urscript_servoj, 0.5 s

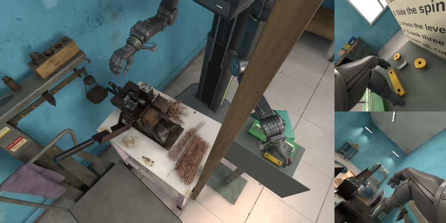R joints 2 12 -21 118 -6 -38 17, 536 -83 285, 64 18 -75, 72 20 67, 35, tips 12 15 105, 18 63 106, 3 63 105, -10 64 102, -23 65 92. L joints 5 -1 58 92 -30 -66 45, 268 573 61, 0 0 -100, 15 -99 0, 81, tips 13 11 103, 20 -88 104, 6 -90 105, -8 -34 55, -18 -33 50. Torso joints 859. Base. Camera 771 460 925, -33 -38 -87, -73 69 -2
servoj([0.0310, 0.2105, -0.3679, 2.0669, -0.0963, -0.6619, 0.3005]) # right
rq_move(143) # right
set_thumb([0.012, 0.015, 0.105]) # right
set_index([0.018, 0.063, 0.106]) # right
set_middle([0.003, 0.063, 0.105]) # right
set_ring([-0.010, 0.064, 0.102]) # right
set_little([-0.023, 0.065, 0.092]) # right
servoj([0.0817, -0.0181, 1.0058, 1.5981, -0.5223, -1.1484, 0.7932]) # left
rq_move(0) # left
set_thumb([0.013, 0.011, 0.103]) # left
set_index([0.020, -0.088, 0.104]) # left
set_middle([0.006, -0.090, 0.105]) # left
set_ring([-0.008, -0.034, 0.055]) # left
set_little([-0.018, -0.033, 0.050]) # left
set_torso([0.859])
set_base([0.000, 0.000, 0.0000])

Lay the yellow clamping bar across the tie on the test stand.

rq_move(142) # right
set_thumb([0.012, 0.015, 0.104]) # right
set_index([0.018, 0.064, 0.105]) # right
set_ring([-0.010, 0.063, 0.102]) # right
servoj([0.0818, -0.0140, 1.0089, 1.5539, -0.5295, -1.1117, 0.8152]) # left
rq_move(5) # left
set_thumb([0.013, 0.003, 0.105]) # left
set_index([0.020, -0.082, 0.105]) # left
set_middle([0.006, -0.087, 0.105]) # left
set_base([0.000, 0.000, -0.0001])
